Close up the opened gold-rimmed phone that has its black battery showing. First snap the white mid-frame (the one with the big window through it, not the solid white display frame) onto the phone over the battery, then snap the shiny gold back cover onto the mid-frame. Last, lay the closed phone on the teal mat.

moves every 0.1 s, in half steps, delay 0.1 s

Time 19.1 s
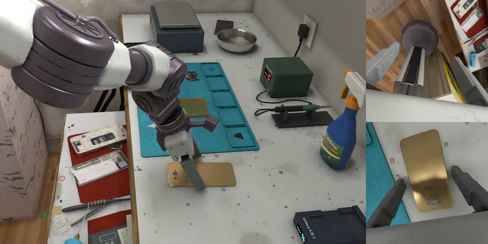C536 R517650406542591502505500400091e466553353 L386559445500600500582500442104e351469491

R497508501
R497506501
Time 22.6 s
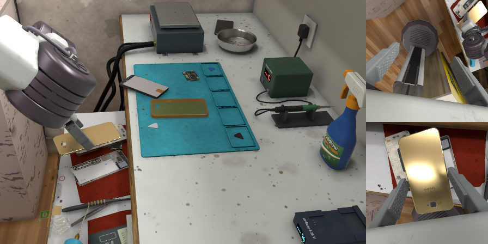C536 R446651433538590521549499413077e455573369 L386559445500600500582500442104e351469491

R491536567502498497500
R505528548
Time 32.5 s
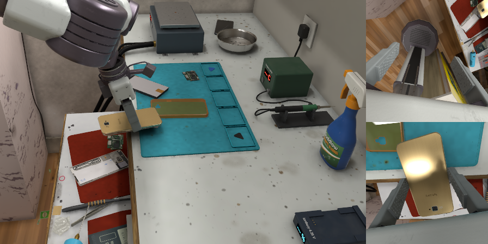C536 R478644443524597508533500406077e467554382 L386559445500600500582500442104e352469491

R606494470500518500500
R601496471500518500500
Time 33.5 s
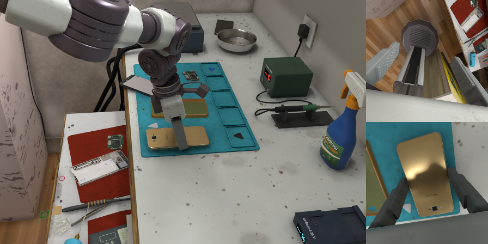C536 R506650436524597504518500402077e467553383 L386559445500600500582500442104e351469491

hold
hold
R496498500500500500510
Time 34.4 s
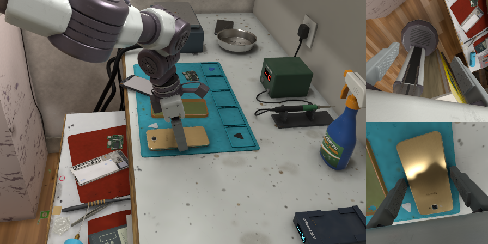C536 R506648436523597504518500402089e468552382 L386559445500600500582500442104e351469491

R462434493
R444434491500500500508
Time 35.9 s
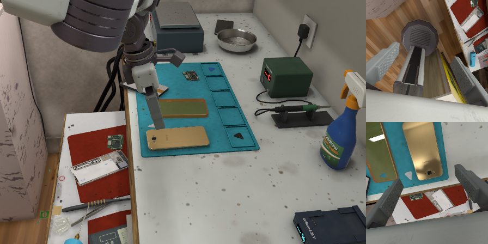C536 R491629433524597504517499401104e472544374 L386559445500600500582500442104e351469491

done
